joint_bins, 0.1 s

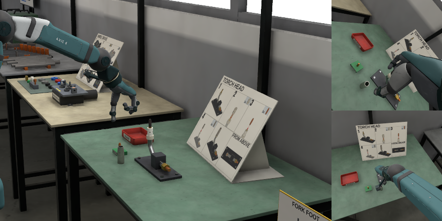R joints 1 16 101 29 0, 626 9 171, -4 0 -100, 100 -1 -4, 41, tips 15 4 124, 16 76 108, 6 44 75. Torso joints 561. Camera -448 -1491 693, 62 74 -26, 77 -64 1

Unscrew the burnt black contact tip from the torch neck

132 136 106 151 148 77 128 133 122 128 130 128 128 128 128 128
